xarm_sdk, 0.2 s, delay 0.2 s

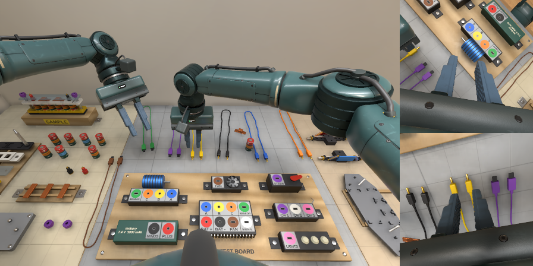R 527 20 864, 0 -1 -100, -1 100 -1, 19. L 484 152 961, -51 -40 -76, -62 79 0, 26. Base. Head 0 43. Camera 113 1 1293, 73 0 -68, 0 -100 0
right.set_servo_cartesian([527.0, 20.2, 864.0, -179.5, -0.2, -179.7])
right.set_gripper_position(145)
left.set_servo_cartesian([484.0, 152.1, 961.0, -179.8, -40.3, -142.1])
left.set_gripper_position(203)
base.move(0.0, 0.0, 0.0)
head.move(0.0, 43.1)

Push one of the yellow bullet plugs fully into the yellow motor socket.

right.set_servo_cartesian([530.9, 27.2, 856.0, -179.8, 0.2, -179.5])
left.set_servo_cartesian([483.3, 151.7, 961.6, -179.8, -40.1, -142.0])
